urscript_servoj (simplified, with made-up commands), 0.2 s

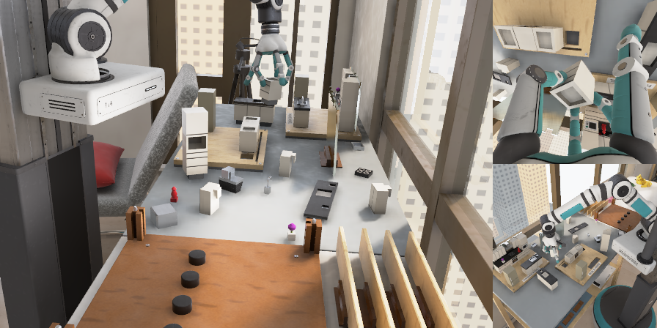R joints -64 42 79 -14 65 16, 373 531 174, 15 -17 -97, 58 81 -5, 52, tips 0 -34 146, 99 -32 141, 20 28 146, -20 28 147, -89 -29 145. Torso joints 762. Base. Camera 851 -969 518, -32 87 -37, 93 36 4
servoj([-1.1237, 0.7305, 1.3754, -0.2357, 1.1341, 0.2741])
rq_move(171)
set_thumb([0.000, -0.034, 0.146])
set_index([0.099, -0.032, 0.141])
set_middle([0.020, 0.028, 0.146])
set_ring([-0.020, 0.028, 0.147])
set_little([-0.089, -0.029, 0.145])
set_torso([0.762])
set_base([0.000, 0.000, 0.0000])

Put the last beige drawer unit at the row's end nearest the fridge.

servoj([-1.1484, 0.7103, 1.4203, -0.2657, 1.1583, 0.5527])
rq_move(194)
set_thumb([0.000, -0.027, 0.144])
set_index([0.101, -0.033, 0.140])
set_middle([0.018, 0.022, 0.144])
set_ring([-0.019, 0.021, 0.145])
set_base([0.000, 0.000, 0.0001])
